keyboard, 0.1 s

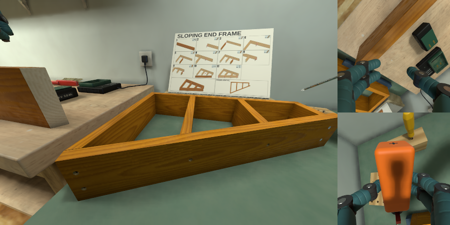R 564 -4 327, 57 82 -1, -41 28 -87, 35, tips 0 -24 144, 12 28 147, -12 28 147. L -353 -58 283, -1 94 35, -49 -31 81, 44, tips 0 31 145, 12 -30 147, -12 -30 147. Base. Head 0 25. Camera 233, 0 42 91, 100 0 0

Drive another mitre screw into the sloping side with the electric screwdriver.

R> d7 r8 w15 k2 q4 l4 x15 L> x1
